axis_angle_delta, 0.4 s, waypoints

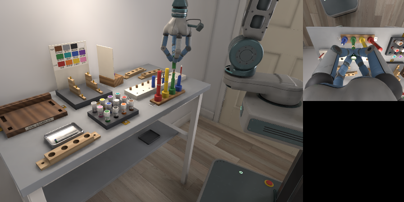R 474 94 176, 0 0 -100, 85 52 0, 9, tips 0 -13 156, 14 0 156, 0 15 156, -15 0 156. Base. Camera 173 850 408, 41 -77 -48, -87 -49 4

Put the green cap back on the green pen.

position: 0.0 0.0 -0.8; rotation: -0.48 0.84 -0.26 0.1; gripper: 0.0; thumb: 0.0 2.0 -1.2; index: -3.2 0.0 -2.3; middle: 0.0 -3.1 -2.2; ring: 3.2 0.1 -2.3
base: 0.0 0.0 0.0
